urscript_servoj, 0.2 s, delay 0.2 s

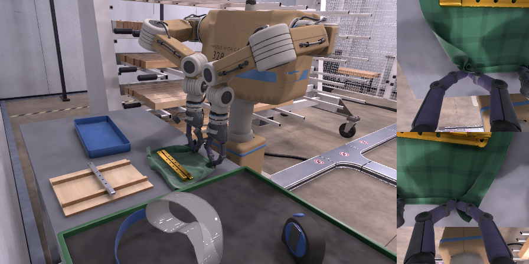R joints 89 -11 -114 98 -66 -4 -61, 258 -19 21, -1 0 -100, -17 -99 0, 0, tips 0 -21 145, 0 -5 142. L joints 90 8 -116 111 -66 -9 -89, 282 118 21, -1 0 -100, -17 -99 0, 0, tips 0 16 145, 0 2 142. Torso joints 575. Base. Camera 904 653 459, -66 -66 -37, -72 69 5
servoj([1.5521, -0.1999, -1.9944, 1.7146, -1.1540, -0.0755, -1.0672]) # right
rq_move(255) # right
set_thumb([0.000, -0.021, 0.145]) # right
set_index([0.000, -0.005, 0.142]) # right
servoj([1.5628, 0.1406, -2.0205, 1.9343, -1.1468, -0.1606, -1.5516]) # left
rq_move(255) # left
set_thumb([0.000, 0.016, 0.145]) # left
set_index([0.000, 0.002, 0.142]) # left
set_torso([0.575])
set_base([0.000, 0.000, 0.0000])

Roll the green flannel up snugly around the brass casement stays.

servoj([1.5496, -0.1963, -1.9925, 1.7189, -1.1543, -0.0698, -1.0670]) # right
set_thumb([0.000, 0.003, 0.135]) # right
set_index([0.000, -0.030, 0.124]) # right
servoj([1.5624, 0.1445, -2.0201, 1.9372, -1.1494, -0.1530, -1.5519]) # left
set_thumb([0.000, -0.006, 0.134]) # left
set_index([0.000, 0.025, 0.126]) # left
set_base([0.000, 0.000, -0.0006])
